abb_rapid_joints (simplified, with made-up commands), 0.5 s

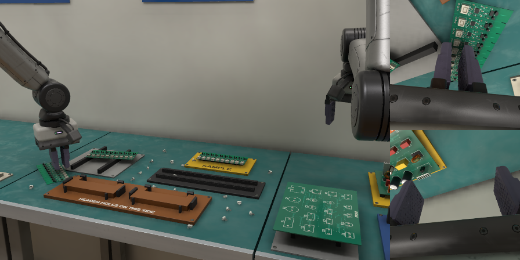R joints -31 4 -3 138 -1 -99 20, 215 -239 953, 13 -4 -99, 26 97 0, 94. L joints -61 56 -8 111 23 -38 87, 40 443 829, 5 0 -100, -77 64 -4, 13. Torso joints 540. Base. Camera -724 -172 1186, 91 31 -28, 32 -95 0
T_ROB_R: MoveAbsJ [-31.2,4.3,-2.9,137.7,-0.6,-99.3,19.8], v10, fine, tool0;
T_ROB_R: g_MoveTo 94.0;
T_ROB_L: MoveAbsJ [-61.0,55.6,-7.9,111.3,22.8,-38.4,87.0], v10, fine, tool0;
T_ROB_L: g_MoveTo 13.0;
Set_torso [540.4];
Set_base [0.0,0.0,0.0];

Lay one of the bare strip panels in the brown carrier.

T_ROB_L: MoveAbsJ [-59.6,55.1,-8.8,110.1,22.8,-38.2,86.3], v20, fine, tool0;
